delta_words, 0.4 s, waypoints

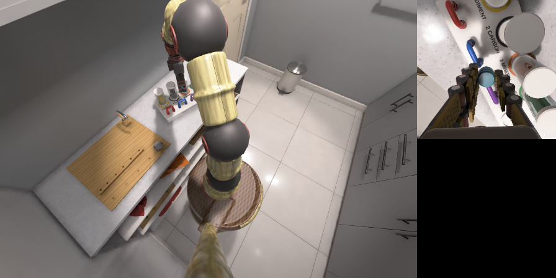R -156 625 659, -1 100 -1, -28 1 96, 25. Base. Camera 795, 0 89 45, 100 0 0

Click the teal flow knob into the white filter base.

R right 120 down 40 away 70 tipaway 1 ccw 22 close 8 B500500500
